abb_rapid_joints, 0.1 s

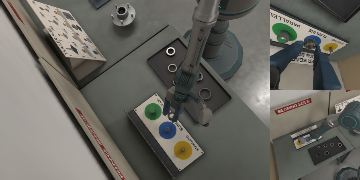R joints -16 62 88 6 -3 14, 743 200 95, 53 14 -84, 3 98 18, 36. Torso joints 409. Camera 930 335 1254, -15 -29 -94, -63 76 -14
MoveAbsJ [-15.8,62.2,87.5,5.7,-3.0,14.5], vmax, fine, tool0;
g_MoveTo 35.8;
Set_torso [408.5];

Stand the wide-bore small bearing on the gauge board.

MoveAbsJ [-15.8,64.7,81.0,3.0,0.5,17.0], vmax, fine, tool0;
g_MoveTo 22.9;
